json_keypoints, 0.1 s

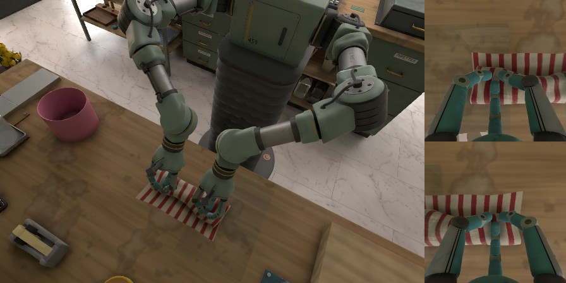R 650 -68 939, 45 0 -89, -45 -87 -23, 12, tips 0 -15 146, 13 8 146, -9 6 145. L 649 86 940, 46 0 -89, 45 -86 23, 12, tips 0 15 146, 13 -8 146, -10 -6 145. Base. Camera 850 154 1619, -52 -21 -83, -47 88 7
{"right": {"points": [595.6, -67.8, 1046.5, 656.7, -54.0, 942.9, 642.6, -81.3, 935.8], "thumb": [0.0, -15.1, 146.4], "index": [13.3, 7.9, 146.2], "middle": [-9.3, 5.5, 144.6]}, "left": {"points": [594.6, 86.5, 1046.8, 656.4, 72.3, 943.6, 642.1, 99.9, 936.2], "thumb": [0.0, 14.6, 146.4], "index": [13.2, -8.0, 146.1], "middle": [-10.0, -6.3, 145.0]}, "base": [0.0, 0.0, 0.000]}

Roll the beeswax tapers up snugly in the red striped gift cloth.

{"right": {"points": [602.6, -67.5, 1041.3, 665.4, -50.7, 938.6, 647.8, -84.5, 929.7], "thumb": [0.0, -15.0, 146.2], "index": [13.7, 7.9, 146.3], "middle": [-19.3, 11.5, 149.6]}, "left": {"points": [602.1, 87.2, 1043.6, 664.8, 71.2, 940.9, 648.6, 102.6, 932.6], "thumb": [0.0, 14.8, 147.1], "index": [13.8, -8.6, 146.1], "middle": [-16.2, -9.1, 148.2]}, "base": [0.1, -0.2, 0.000]}
